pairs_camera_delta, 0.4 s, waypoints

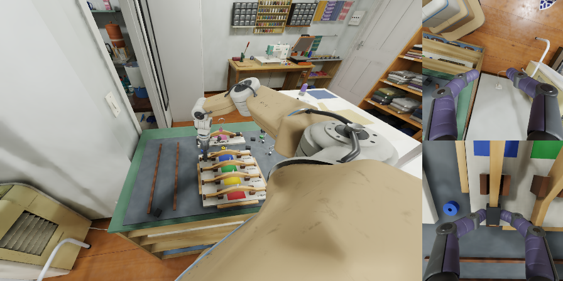R -35 91 786, -1 74 68, 13 67 -73, 15, tips 0 -15 144, 0 16 145. L -436 329 267, 0 74 68, -91 29 -31, 41, tips 0 29 146, 0 -29 146. Base. Head -48 43. Camera 651, 0 -73 -68

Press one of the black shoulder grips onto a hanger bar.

R: position x=+1 y=-2 z=-2 rotation rx=-0.1 ry=+0.0 rz=-0.1 grip=+21 thumb thumb_x=+0 thumb_y=-12 thumb_z=+1 index index_x=+0 index_y=+11 index_z=+1 | L: position x=+1 y=-1 z=+0 index index_x=+0 index_y=-1 index_z=+0 | base forward=+0 left=+0 turn_left=+0.0
